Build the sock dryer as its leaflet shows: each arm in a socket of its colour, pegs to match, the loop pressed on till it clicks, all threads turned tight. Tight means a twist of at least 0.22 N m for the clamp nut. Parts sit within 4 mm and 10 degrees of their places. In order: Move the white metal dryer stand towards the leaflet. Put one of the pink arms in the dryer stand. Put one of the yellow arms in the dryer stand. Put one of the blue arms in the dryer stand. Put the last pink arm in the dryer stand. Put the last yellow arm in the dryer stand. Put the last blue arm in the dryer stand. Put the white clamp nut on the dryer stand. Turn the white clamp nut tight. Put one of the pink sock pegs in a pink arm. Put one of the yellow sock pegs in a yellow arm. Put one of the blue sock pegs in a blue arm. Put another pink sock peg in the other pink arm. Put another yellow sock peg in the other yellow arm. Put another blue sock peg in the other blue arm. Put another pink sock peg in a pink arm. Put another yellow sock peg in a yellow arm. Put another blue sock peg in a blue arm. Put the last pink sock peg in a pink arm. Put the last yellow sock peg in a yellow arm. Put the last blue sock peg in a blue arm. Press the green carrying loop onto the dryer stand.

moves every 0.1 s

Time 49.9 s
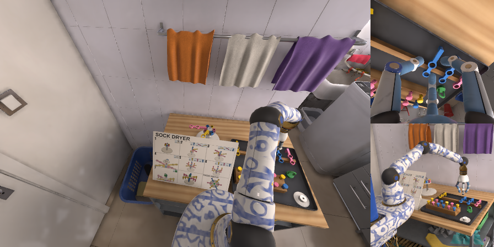C548 R634680366499600499598501479041t500472647i524514646m476514647e571585327

R513512499
R504508500
R501503500501500499500
hold
hold
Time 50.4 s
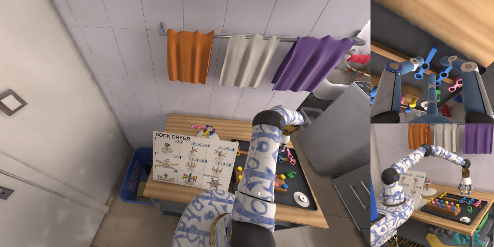C548 R638683366500600500598500480041t500472647i524514646m476514647e574588328

R500500500
hold
R500503500
R499507500500499500500
R499512500
R500517499
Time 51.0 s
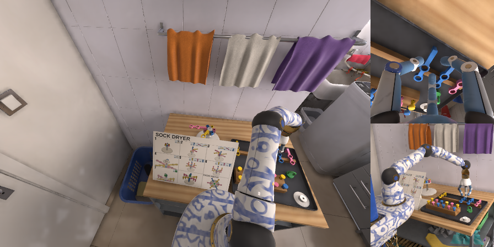C548 R638686366500600500598500481041t500472647i524514646m476514647e574589328

R500517499
R500513500
R500507500
hold
hold
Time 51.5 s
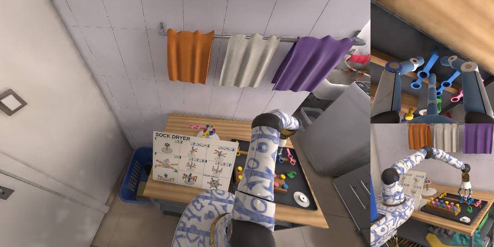C548 R638692365500600500598500481041t500472647i524514646m476514647e575592329

Rt500503500i498499500m503498500
Rt500505500i496498500m505497500
Rt500505500
Rt500505500i496498500m505497500
Rt500505500i496498500m505497500
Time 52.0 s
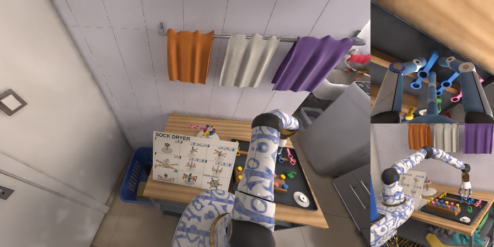C548 R638692365500600500598500481029t500478647i520512646m481511647e575592329

Rt500505500i496498500m505497500
Rt500505500i496497500m505497500
Rt500505500i496497500m505497500
Rt500501500i496497500m505497500
Ri495497500m505497500
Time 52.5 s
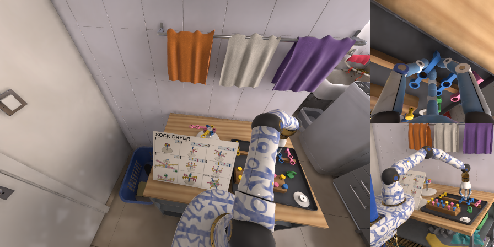C548 R638692365500600500598500481018t500482647i515510647m488507647e575592329

Rt500499499i495496499m505497499
Ri495496499m506496499
Ri495496499m501499499
Ri496497500
Ri496497500
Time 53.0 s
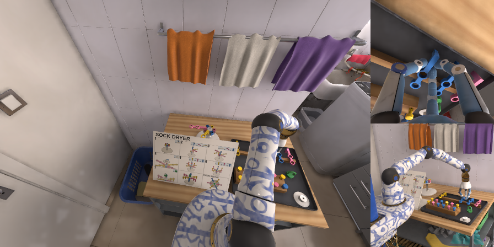C548 R638692365500600500598500481012t500480647i510506647m491506647e575592329

Ri495497500
Ri494496499
Rt500504498i496497497m503498498
Rt500509496i490493492m510494494
Rt500515493i484489487m516490489
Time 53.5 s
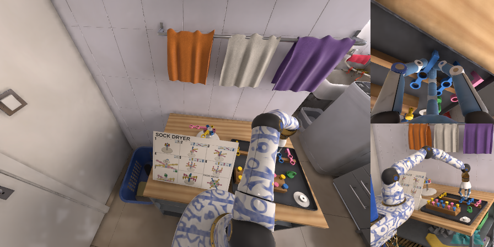C548 R638692365500600500598500481007t500481646i505505646m493505645e575592329

R500499500t500516493i483488487m517490489
R500496500i484489488
R500491500
R499482500i484489489
R500474500499499500500
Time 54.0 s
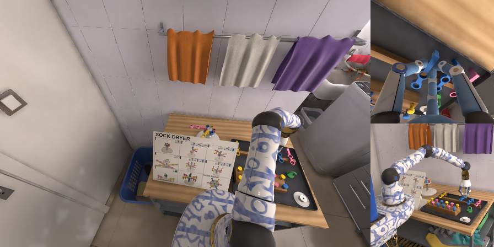C548 R638687365500600500598500481006t500482646i505504646m494504645e574590328

R500470499
R500470499
R500476500
R500484500
R500493500
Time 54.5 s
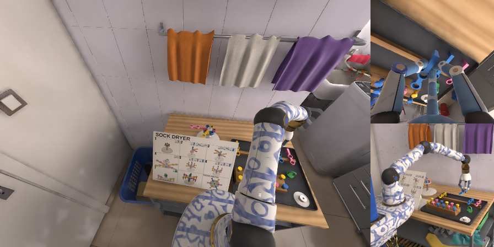C548 R638675365500600500598499482006t500482646i505504646m494504645e572583326

hold
hold
R491497501500499501500
R479494503500496501500
R460490506500493500500e469482501
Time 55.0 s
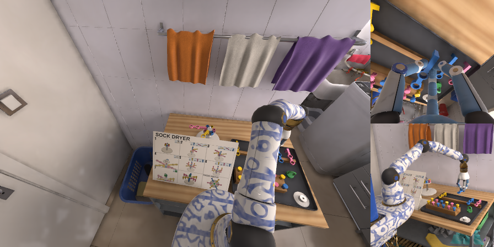C548 R632673366500600500599500486006t500482646i505504646m494504645e570581326

R445487508500490501500e458477499
R435485510500488501500
R432484509499487501500
R431484510499487502500
R431485510499487502500
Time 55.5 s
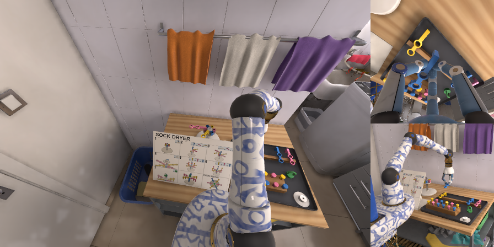C548 R598665371498600500600502507006t500482646i505504646m494504645e547567322

R431486510499487502500
R431486510499487502500t500515492i485490489e464487485
R431486510499487502500e466489485
R433488510500488502500e470491486
R439491509500489502500
